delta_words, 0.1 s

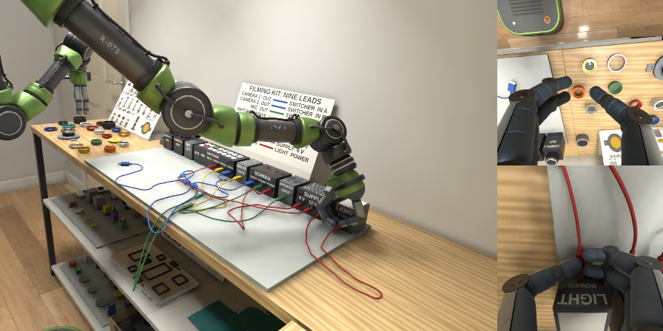R 257 417 785, 0 100 0, -76 0 65, 1, tips 0 -7 128, 12 12 130, -12 10 132. L -595 270 1285, 0 100 1, -56 -1 83, 24, tips 0 21 146, 12 -19 147, -12 -20 147. Base. Camera 447, 2 33 95, 100 -7 0

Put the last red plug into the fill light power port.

R right 8 up 2 away 9 tipaway 0 close 1t500514489i500491496m500484489 L right 1 away 1 tipaway 0 open 1t500500500i500500499m500500500 B500500500
